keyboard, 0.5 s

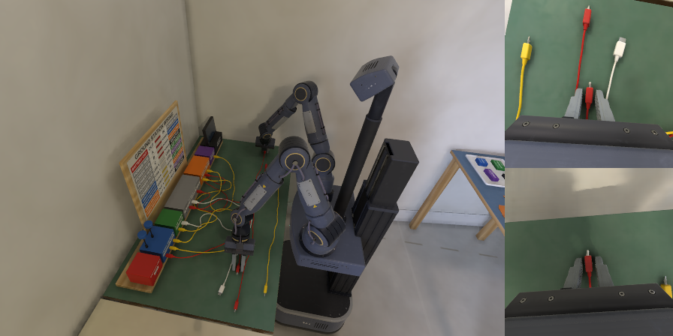R 115 973 1319, 7 91 42, 99 0 -16, 22. L -19 973 546, -4 91 -42, -99 0 11, 22. Base. Camera 988, 2 65 76, 100 -4 0

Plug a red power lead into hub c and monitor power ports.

R> x22 L> s1 x22
